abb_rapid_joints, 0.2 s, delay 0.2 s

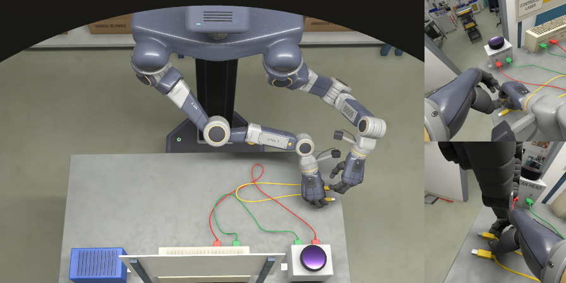R joints -56 66 -59 29 5 -61 109, 424 390 18, 14 41 -90, 99 -9 11, 9, tips 15 32 125, 24 57 126, 7 55 126, -10 40 66, -22 39 60. L joints 92 50 -52 102 77 -93 0, 399 400 148, 0 -37 -93, -100 0 0, 21, tips 15 -29 124, 24 -65 125, 6 -65 125, -10 -40 66, -22 -39 60. Torso joints 579. Base. Camera 1004 -3 1866, -40 0 -92, -1 100 0
T_ROB_R: MoveAbsJ [-55.5,65.6,-59.3,28.8,4.7,-61.5,108.7], vmax, fine, tool0;
T_ROB_R: g_MoveTo 9.4;
T_ROB_R: Set_thumb [15.3,32.0,124.6];
T_ROB_R: Set_index [23.9,57.4,125.6];
T_ROB_R: Set_middle [6.7,55.5,126.1];
T_ROB_R: Set_ring [-10.0,40.0,66.0];
T_ROB_R: Set_little [-21.5,39.3,59.9];
T_ROB_L: MoveAbsJ [91.9,50.1,-52.4,102.3,76.8,-93.0,-0.3], vmax, fine, tool0;
T_ROB_L: g_MoveTo 20.9;
T_ROB_L: Set_thumb [15.1,-28.8,124.3];
T_ROB_L: Set_index [24.0,-64.7,125.3];
T_ROB_L: Set_middle [6.1,-64.7,125.2];
T_ROB_L: Set_ring [-10.0,-40.2,65.7];
T_ROB_L: Set_little [-21.6,-39.2,59.7];
Set_torso [579.3];
Set_base [0.0,0.0,0.0];

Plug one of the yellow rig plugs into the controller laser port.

T_ROB_R: MoveAbsJ [-52.1,66.8,-57.9,37.3,5.5,-68.1,105.2], vmax, fine, tool0;
T_ROB_R: g_MoveTo 0.0;
T_ROB_R: Set_thumb [16.2,45.7,120.4];
T_ROB_R: Set_index [22.5,50.9,123.5];
T_ROB_R: Set_middle [5.7,49.2,122.7];
T_ROB_R: Set_ring [-9.9,40.0,60.9];
T_ROB_R: Set_little [-20.1,39.3,55.6];
T_ROB_L: MoveAbsJ [91.9,50.1,-52.3,102.3,76.8,-93.0,-0.2], vmax, fine, tool0;
T_ROB_L: Set_thumb [15.1,-28.9,124.5];
T_ROB_L: Set_index [23.8,-65.2,125.4];
T_ROB_L: Set_middle [6.4,-65.2,125.4];
T_ROB_L: Set_ring [-10.1,-40.1,65.5];
T_ROB_L: Set_little [-21.3,-38.8,59.1];
Set_base [0.2,0.0,0.0];
